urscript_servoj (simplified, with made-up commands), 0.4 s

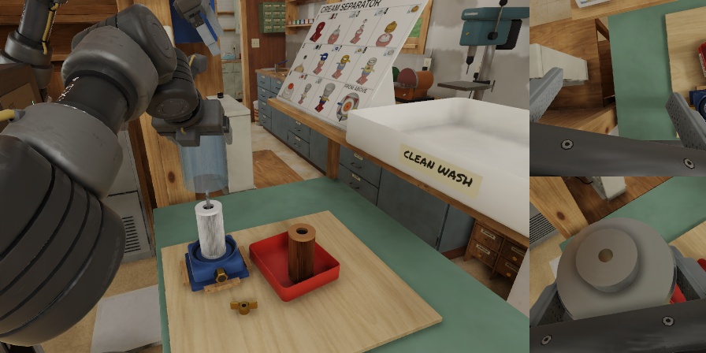R joints 94 63 -63 132 -59 14 -73, 461 -192 331, 32 72 -62, 91 -41 0, 94. L joints 153 -11 -125 72 -70 43 140, 563 25 504, 49 15 -86, -33 -88 -34, 110. Torso joints 767. Base. Camera 351 -792 521, 34 84 -42, 92 -38 -3
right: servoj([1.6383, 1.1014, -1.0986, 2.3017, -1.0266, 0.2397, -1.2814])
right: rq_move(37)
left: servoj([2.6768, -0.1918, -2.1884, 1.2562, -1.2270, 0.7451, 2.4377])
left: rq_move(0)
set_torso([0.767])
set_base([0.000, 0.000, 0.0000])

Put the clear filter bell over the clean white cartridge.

right: servoj([1.5761, 1.1174, -1.1120, 2.3296, -0.9940, 0.1879, -1.3128])
right: rq_move(51)
set_base([0.000, 0.000, -0.0001])
